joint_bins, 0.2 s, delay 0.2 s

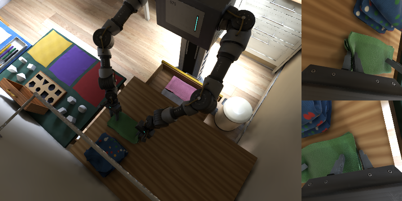R joints 73 13 -109 57 -35 -12 -44, 701 -123 801, 43 19 -88, 0 -98 -21, 44. L joints 73 13 -113 59 -27 -8 -38, 695 84 804, 44 -32 -84, 0 -93 36, 7. Torso joints 798. Base. Camera 775 355 1949, -25 -28 -93, -61 79 -8

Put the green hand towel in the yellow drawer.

127 128 129 128 129 129 128 84 128 129 128 129 128 128 128 11 128 128 128 128
